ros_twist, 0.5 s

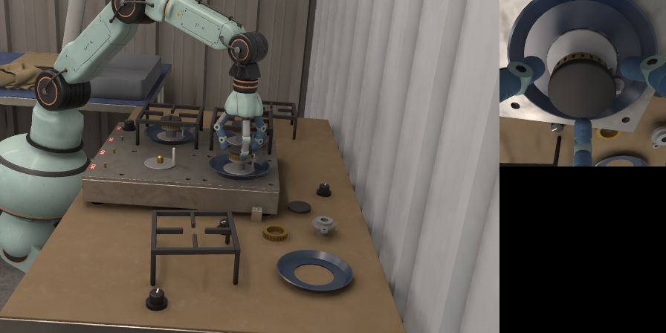R 491 -287 138, 0 -1 -100, 94 -34 0, 71, tips 0 -44 146, 37 22 147, -37 22 147. Base. Camera 498 -1700 659, 1 93 -37, 100 2 7

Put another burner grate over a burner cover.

twist: {linear: {x: 0.001, y: 0.015, z: 0.062}, angular: {x: 0.00, y: 0.00, z: 0.02}}
gripper: {position: 0.121}
thumb: {thumb_x: 0.000, thumb_y: -0.050, thumb_z: 0.000}
index: {index_x: 0.044, index_y: 0.024, index_z: 0.000}
middle: {middle_x: -0.045, middle_y: 0.025, middle_z: 0.000}
cmd_vel: {linear: {x: 0.000, y: 0.000}, angular: {z: 0.000}}
